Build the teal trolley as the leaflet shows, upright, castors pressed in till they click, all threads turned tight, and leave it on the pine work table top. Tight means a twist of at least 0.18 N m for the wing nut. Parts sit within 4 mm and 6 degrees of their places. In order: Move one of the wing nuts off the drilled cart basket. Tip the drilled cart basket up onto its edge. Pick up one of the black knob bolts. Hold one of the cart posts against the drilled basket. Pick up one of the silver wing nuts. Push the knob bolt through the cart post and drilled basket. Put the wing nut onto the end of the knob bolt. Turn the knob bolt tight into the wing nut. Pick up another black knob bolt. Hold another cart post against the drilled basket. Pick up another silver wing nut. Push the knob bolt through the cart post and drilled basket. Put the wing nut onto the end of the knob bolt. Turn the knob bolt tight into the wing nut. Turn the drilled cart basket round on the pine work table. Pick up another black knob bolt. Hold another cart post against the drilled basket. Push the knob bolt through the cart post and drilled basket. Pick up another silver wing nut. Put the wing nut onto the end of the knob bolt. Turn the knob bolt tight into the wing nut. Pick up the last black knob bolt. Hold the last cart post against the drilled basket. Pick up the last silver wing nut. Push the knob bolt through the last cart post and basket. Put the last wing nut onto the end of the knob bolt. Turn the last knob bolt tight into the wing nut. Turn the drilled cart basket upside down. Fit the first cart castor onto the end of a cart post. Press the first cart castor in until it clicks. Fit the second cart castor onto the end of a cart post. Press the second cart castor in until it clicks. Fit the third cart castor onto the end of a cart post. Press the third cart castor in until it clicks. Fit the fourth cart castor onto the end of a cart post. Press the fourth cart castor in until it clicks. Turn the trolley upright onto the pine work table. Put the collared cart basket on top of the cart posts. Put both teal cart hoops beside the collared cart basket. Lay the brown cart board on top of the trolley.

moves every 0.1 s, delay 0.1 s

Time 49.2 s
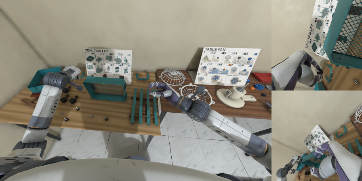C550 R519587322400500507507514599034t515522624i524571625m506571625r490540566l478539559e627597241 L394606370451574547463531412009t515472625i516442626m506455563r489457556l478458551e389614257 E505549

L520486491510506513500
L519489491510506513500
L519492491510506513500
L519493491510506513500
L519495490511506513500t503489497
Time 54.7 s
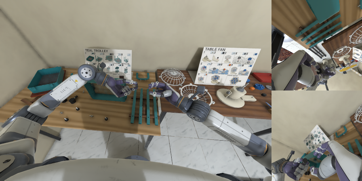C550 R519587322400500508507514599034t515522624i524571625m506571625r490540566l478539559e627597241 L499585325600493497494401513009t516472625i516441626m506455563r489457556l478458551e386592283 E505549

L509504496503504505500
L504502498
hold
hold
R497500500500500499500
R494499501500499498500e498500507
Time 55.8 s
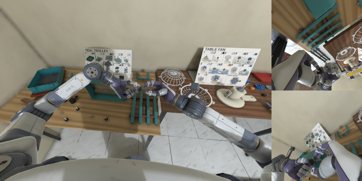C550 R512586323400504505505514599034t515522624i524571625m506571625r490540566l478539559e623601249 L503587323600500492501400509009t516472625i516441626m506455563r489457556l478458551e390591288 E505549

R489500501
R492500500
R495500500
hold
hold
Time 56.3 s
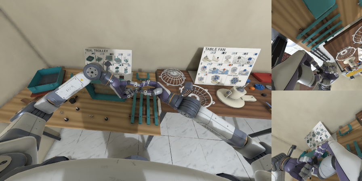C550 R508586323400505505505513599034t515522624i524571625m506571625r490540566l478539559e619604251 L503587323600500492501400509009t516472625i516441626m506455563r489457556l478458551e390591288 E505549

R500501500 Lt499489497i501511496
hold
hold
hold
Rt500504500i500496500m500496500
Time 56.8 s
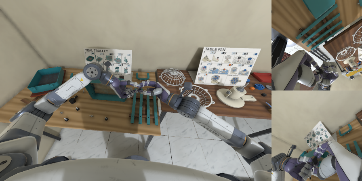C550 R507586323400505505505514599034t515522624i524571625m506571625r490540566l478539559e619604251 L503587323600500492501400509009t514472624i516442626m506455563r489457556l478458551e390591288 E505549

Lt503489498i502511497
Ri500496500m500496500
Rt500503500i500496500m500496500
Rt500503500i500496500m500496500
Ri500495500m500496500
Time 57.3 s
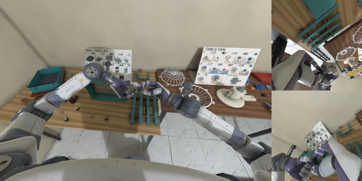C550 R507586323400505505505514599024t515527624i524566625m506566625r490540566l478539559e619604251 L503587323600500492501400509009t516472625i516441626m506455563r489457556l478458551e390591288 E505549

Rt500503500i500495500m500496500
Rt500503500i500495500m500496500
Rt500503500i500497500m500496500
Rt500499500i500499500m499500500
Rt500504499i499497499m500499499
Rt501509497i499495498m500497498r500500498l501500498
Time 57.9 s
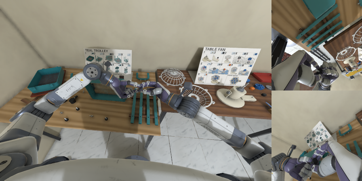C550 R508586323400505505506514599017t515529624i524561626m506561625r490540566l478539559e619604251 L503587323600500492501400509009t516472625i516441626m506455563r489457556l478458551e390591288 E505549

Rt501511497i499494498m500495498r500500497
Rr500500497l501500497
Ri499494498m500495498r500500497
Rr500500497l500500498
Rr500500497l500500498
Rr500500497l500500498
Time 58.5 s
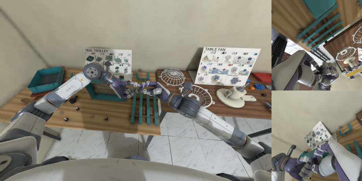C550 R507586323400505505506514599014t515531624i524560625m506560625r490540561l479539556e619604251 L503587323600500492501400509009t516472625i516441626m506455563r489457556l478458551e390591288 E505549

hold
Rr500501498l500501498 Lt500494498i500506498
Lt499500500i500501500
Lt500502500i500498500
Rr499501499l500501499 Lt501504500i500496500
Lt501509500i500487499m500500502r500501502l500501501
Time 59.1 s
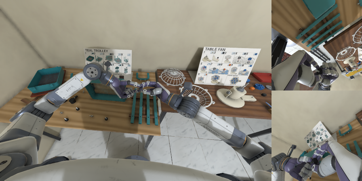C550 R507586323400505505505514599014t515531624i524560625m507560625r491540558l479541552e619604251 L503587323600500492501400509012t515474625i516440626m506455563r489457556l478458551e390591288 E505549

Li499487499m500503504r501503503l500500503
Rt501510498r500501499l500501499 Lt499502499i499492499m500500505r500502506l500501503
Lm500500506l501502506
L499500500t499497500i500501500m500500506r500500503
Rt501510497r500502499 L497500500m500500505r500500502l500500503
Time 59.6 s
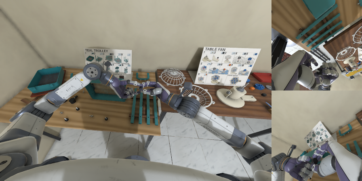C550 R507586323400505505505514599014t515531624i524560625m507560625r490542556l478542551e619604251 L503587323600500492501400509022t515479624i515428625m506456569r490460562l478460556e390591288 E505549

L492500501t500499500m500500502r500500502l500500502
L486500501m500500502r500500502
L481500502r500500502
L478500502r500500502l501500501
L480500502
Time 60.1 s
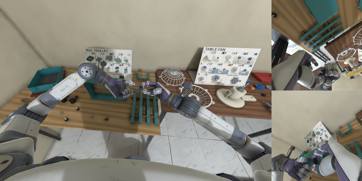C550 R508586323400505505505514599014t515531624i524560625m507560625r490543556l478542551e619604251 L496587324600500492501400509020t515478624i515428625m507457573r490460565l478461559e386590285 E505549

L486500501
L492500500m500500501
hold
hold
hold
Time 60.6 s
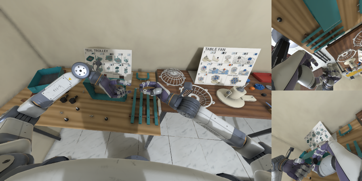C550 R507586323400505505505514599014t515531624i524560625m507560625r490543556l478542551e619604251 L490587324600500492501400509020t515478624i515428625m507457574r490460566l479461560e382588281 E505549

Lt500501501i500499501
Lt500508502i501490502m499499510
Lt500520502i502482502m498485535
Lt500528499i505475499m498458547
Lt500525497i506477497m500446538
Li506485497m502454516
Lt500507498i504493498m502474502
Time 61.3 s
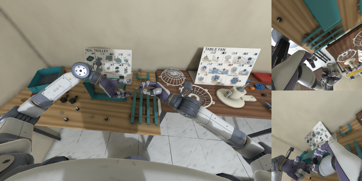C550 R507586323400505505505514599014t515531624i524560625m507560625r490543556l478542551e619604251 L490587324600500492501400509080t515505625i520401626m504420623r490460566l479461560e382588281 E505549

hold
hold
hold
R500496503499502500500 L501501500499498501500t500489501i500510500m500511500
R500491507498505500500 L502503500497496502500
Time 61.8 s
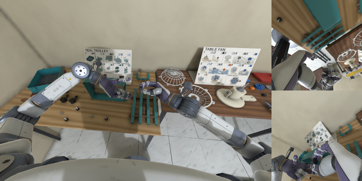C550 R507586323400505505505514599014t515531624i524560625m507560625r490543556l478542551e619604251 L490587324600500492501400509096t515512623i523398625m506394626r490460566l479461560e382588281 E505549

R501483512498509499500 L504504501494494502500t500486501i500509500m500511500
R502477516497512498500 L506505501491491502500t500488500i500509499m500511500
R504473516497513496500 L508507501489489503500t500488500i500511500m500512500
R507471513496513494500 L508508500488488504500t500488500i500511500m500512500
R513476507494508495500e501484524 L508507500488488504500t500489500i500512500m500512500
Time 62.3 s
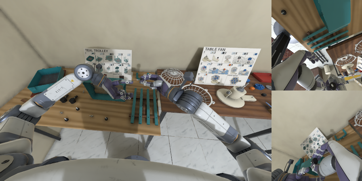C550 R509577330403508522523518596014t515531624i524560625m507560625r490543556l478542551e611610258 L493590325600504506503403522064t515492625i523415625m506413626r490460566l479461560e383588282 E505549

R520482500492502498500t502510497m499496499 L508507501488488504500t500490500i500511500m500512500
R527489492492496503500 L509507501488488503500t500492500i500505500m500506500
R531493485493491507500 L510507500488488503500t500498500i500503500m500504500
R531494480495489509500 L509507500488488504500t500501500
R529493480497489510500 L509507500488488504500t500497499i500504499m500504499r500500499l500500499
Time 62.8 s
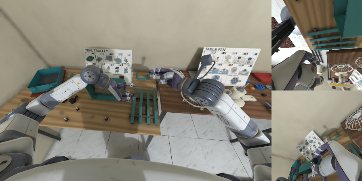C550 R520568329403511521523530592014t516531624i524560625m506560625r490543556l478542551e621598257 L498594326596514526501410544037t515479625i523427626m506427626r490460566l479461560e386589286 E505549

R521493485499492508500 L509507501488488504500t500499500i500501500m500501500r501500500
R514494490500495505500 L509507502488488504500t500498500r500500501
R507498495 L509507502488488503500m500499500r500500501
L509507501488488503500l500500501
R500500500501499500500 L508507501488488504500
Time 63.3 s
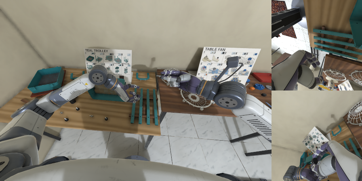C550 R530565321400500508508535593014t516531624i524560625m506560625r490543556l478542551e634584241 L502599327586528542495423563034t515478624i523429626m506429626r490460566l479461559e392590291 E505549

L509507502488489504500
R500500501500500500500 L509507502488488504500
L509507502488488504500
R500500500 L510507502488488503500
Rt500510497 L510506502488488503500
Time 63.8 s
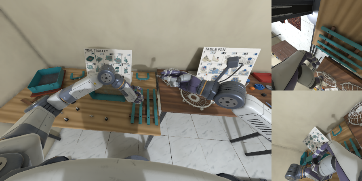C550 R530565321400500508507534594014t516531624i524560625m506560625r490543556l478542551e634584241 L507603329573545552484438577034t515478624i523429626m506429625r490460566l478461560e399591296 E505549

L510506502488488504500
L509507502488488504500
L509507502489488504500
L509507502489488504500
L510506502488488503500
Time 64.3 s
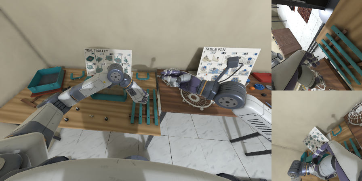C550 R530565321400500508507534594014t515531624i524560625m506560625r490543556l478542551e634584241 L511608330557562555469455584034t515478624i523429626m506429625r490460566l478461560e407592301 E505549

L510507503488488503500
L510507503488488504500
L510507503488488504500
L509506503488488503500
L509507503488488503500
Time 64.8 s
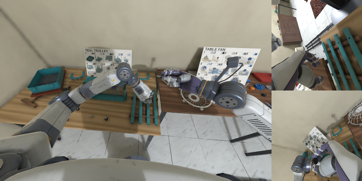C550 R530565321400500508507534594014t515531624i524560625m506560625r490543556l478542551e634584241 L516612331538578549450473582034t515478624i523429626m506429625r490460567l478461560e418593305 E505549

L509507503489488503500
L510507503489488504500
L510507504488488504500
L510507504488488503500
L509508504488488503500
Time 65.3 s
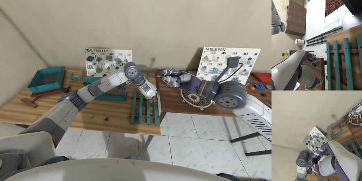C550 R530565321400500508507534594014t515531624i524560625m506560625r490543556l478542551e634584241 L521616333524589538435485575034t515478624i523429626m506429625r490460567l478461560e424593307 E505549

L509508503488488504500
L509507503488488504500
L509507504489488503500
L509508505489488503500
L509508505488488504500
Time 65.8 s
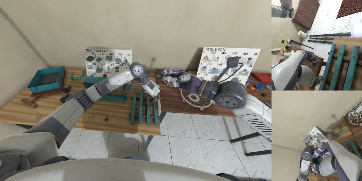C550 R530565321400500508507534594014t515531624i524560625m506560625r490543556l478542551e634584241 L525621334511597521420496560034t515478624i523429626m506429625r490460567l478461560e432594309 E505549

L509507504488488504500
L509507504489488503500
L509508504489488503500
L509508504488488503500
L509508505488488503500
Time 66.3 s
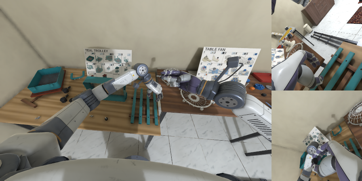C550 R530565321400500508507534594014t515531624i524560625m506560625r490543556l478542551e634584241 L530625336502600500409502541034t515478624i523429626m506429625r490460567l478461560e440594309 E505549

L509509504488488504500
L508509504489488504500
L508508504489489503500
L507510504489489503500
L507512503491490503500
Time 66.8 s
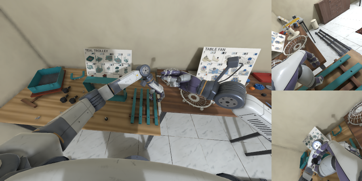C550 R530565321400500508507534594014t515531624i524560625m506560625r490543556l478542551e634584241 L534630337498597477402502519034t515478624i523429626m506429625r490460567l478461560e447594309 E505549

L505515503494493502500
L503516501496496501500
L501514500
L500509500
L500504501
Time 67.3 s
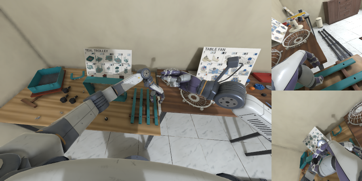C550 R530565321400500508507534594014t515531624i524560625m506560625r490543556l478542551e634584241 L536637338498594465400500507034t515478624i523429626m506429625r490460567l478461560e451596308 E505549

hold
hold
L500502500
L500506500
L500511500
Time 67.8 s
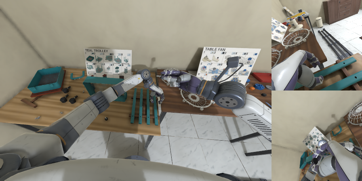C550 R530565321400500508507534594014t515531624i524560625m506560625r490543556l478542551e634584241 L536639338498594466400500507034t515478624i523429626m506429625r490460567l478461560e451597308 E505549

L500515500
L500517500
L500516500
L500512500
L500509499m500496501
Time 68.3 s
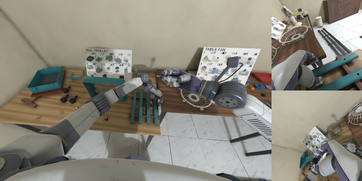C550 R530565321400500508507534594014t515531624i524560625m506560625r490543556l478542551e634584241 L536646338498594466400501507032t515478624i523429626m506433624r490460567l478461560e453599306 E505549

L501507499
Lm500493502
Lm500492502
Lm499491502
Lt500495500i500506500m500501502
Lm500503501
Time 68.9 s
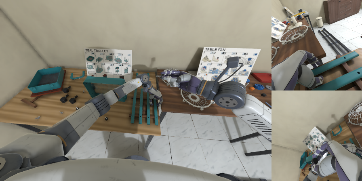C550 R530565321400500508507534594014t515531624i524560625m506560625r490543556l478542551e634584241 L536647338500594466400502507032t515477624i523429626m507433625r490460567l478461560e452600306 E505549

Lt500495500i500506500m500504500
Lt500495500i500506500m500499500
Lt500495500i500506500
Lt500501500i500506500
Lt500499499i500502499m500501500
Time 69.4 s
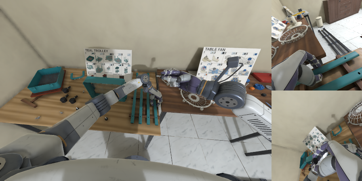C550 R530565321400500508507534594014t515531624i524560625m506560625r490543556l478542551e634584241 L536648338499594466400501507019t515471625i524438626m507437625r490460567l478461560e453600306 E505549

Lt501494498i500503498m500503499r500500499l500500499
Lt501488497i499504498m499504499r500500497l501500497
Lt501487497i499505499
Li499505499r500500497l501500497
Lr500500497l501500498
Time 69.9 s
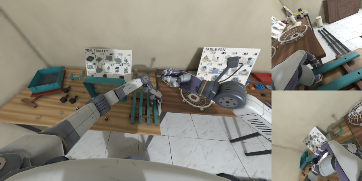C550 R530565321400500508507534594014t515531624i524560625m506560625r490543556l478542551e634584241 L536648338498594466400501507016t515470624i524439626m506439625r490460563l479461557e453599306 E505549

Lm500504498r500500497l500500498
Lr500500497l500500498
hold
L500500500r500499497l500499498
L500498500
L500494500
